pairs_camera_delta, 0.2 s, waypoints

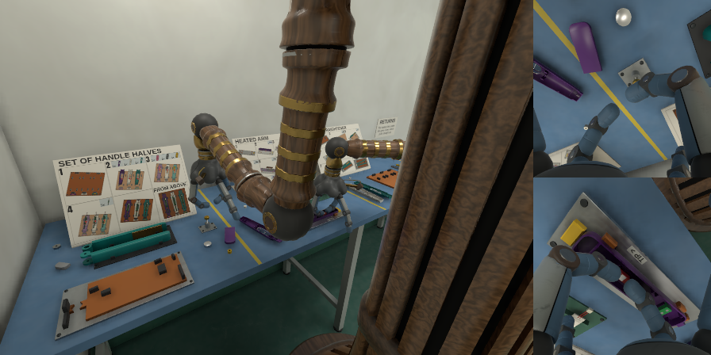R 237 147 987, -5 90 44, -84 20 -50, 13, tips 0 -16 163, 128 0 169, 0 17 164, -129 0 169. L -196 99 864, -1 92 39, -72 26 -64, 18, tips 0 19 163, 146 0 157, 0 -19 163, -142 0 161. Base. Camera 1339, 2 -92 -39

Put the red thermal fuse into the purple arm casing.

R: position x=+0 y=+2 z=+1 rotation rx=+0.1 ry=-0.1 rz=+0.1 grip=-13 thumb thumb_x=+0 thumb_y=+7 thumb_z=-5 index index_x=-1 index_y=+0 index_z=+1 middle middle_x=+0 middle_y=-11 middle_z=-8 ring ring_x=+0 ring_y=+0 ring_z=+0 | L: position x=+0 y=+0 z=+0 rotation rx=-0.3 ry=+0.6 rz=+0.4 grip=+1 thumb thumb_x=+0 thumb_y=+0 thumb_z=+0 index index_x=+0 index_y=+0 index_z=+0 middle middle_x=+0 middle_y=+0 middle_z=+0 ring ring_x=-4 ring_y=+0 ring_z=-4 | base forward=+0 left=+0 turn_left=+0.0
